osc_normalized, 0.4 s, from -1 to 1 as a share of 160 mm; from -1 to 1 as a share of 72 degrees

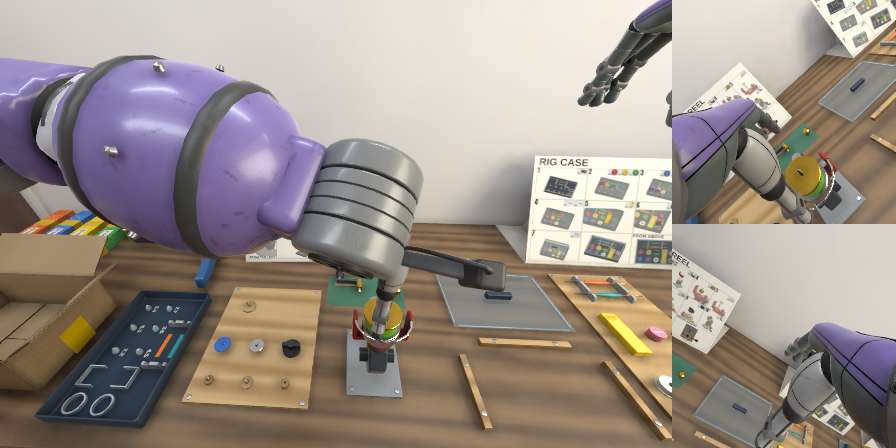R 530 -325 458, 0 0 -100, 100 0 0, 96, tips 15 -12 123, 21 106 124, 4 106 125, -13 107 122. L 425 -51 240, 4 -4 -100, -97 25 -5, 72, tips 15 12 123, 16 -106 123, 6 -44 78, -10 -40 66. Base. Head 3 34. Camera 180 4 514, 82 4 -56, 5 -100 0

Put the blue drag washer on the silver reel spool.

[0.000, 0.000, 0.000, 0.000, 0.000, 0.000, -1.00, 0.000, 0.000, 0.000, 0.000, 0.000, 0.000, 0.000, 0.000, 0.000, 0.000, 0.000, 0.000, 0.005, 0.032, 0.003, 0.000, 0.000, 0.000, -0.39, 0.000, -0.023, 0.006, 0.000, 0.025, 0.009, 0.000, 0.000, 0.000, 0.000, 0.000, 0.000, 0.000, 0.000, 0.000, 0.000, 0.000]
